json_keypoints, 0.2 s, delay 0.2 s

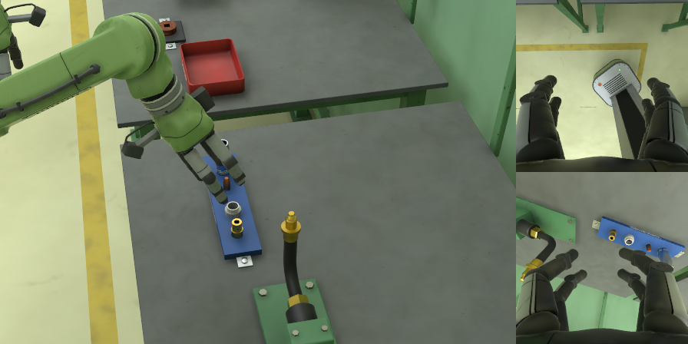R 483 -451 153, 28 -32 -90, 35 91 -21, 59, tips 18 -42 147, 18 33 147, -18 33 147, -18 -33 147. L 382 -74 186, 1 -2 -100, -64 -77 1, 126, tips 18 74 147, 18 -74 147, -18 -74 147, -18 74 147. Base. Camera -165 -1101 979, 56 49 -67, 66 -75 0
{"right": {"points": [448.6, -412.1, 261.6, 468.9, -486.4, 161.6, 496.7, -414.8, 144.9], "thumb": [18.4, -41.9, 147.0], "index": [18.4, 32.7, 147.1], "middle": [-18.4, 32.8, 147.1], "ring": [-18.4, -32.8, 147.1]}, "left": {"points": [380.6, -71.5, 306.2, 335.1, -130.8, 187.3, 428.0, -18.1, 185.2], "thumb": [18.4, 74.0, 146.6], "index": [18.4, -74.1, 146.5], "middle": [-18.4, -74.1, 146.5], "ring": [-18.4, 74.1, 146.5]}, "base": [0.0, 0.0, 0.000]}

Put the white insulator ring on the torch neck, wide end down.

{"right": {"points": [463.6, -393.1, 236.9, 522.9, -467.5, 157.7, 497.6, -425.3, 122.3], "thumb": [18.4, -34.7, 146.1], "index": [18.4, 24.3, 146.1], "middle": [-18.4, 24.3, 146.1], "ring": [-18.4, -24.3, 146.1]}, "left": {"points": [380.4, -71.2, 306.3, 334.9, -130.5, 187.4, 427.8, -17.8, 185.3]}}
